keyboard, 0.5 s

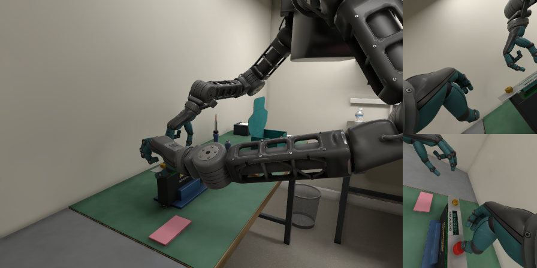R -80 261 838, 1 100 -1, -90 0 -44, 34, tips 15 21 124, 24 69 125, 6 69 125, -10 40 66. L -133 235 610, -58 66 47, 51 75 -42, 50, tips 15 -14 124, 24 -79 125, 6 -79 125, -10 -40 66. Base. Camera 432, 0 24 97, 100 1 0

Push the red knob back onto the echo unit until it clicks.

R> d1 r5 x17 thumb -1 4 1 L> x1
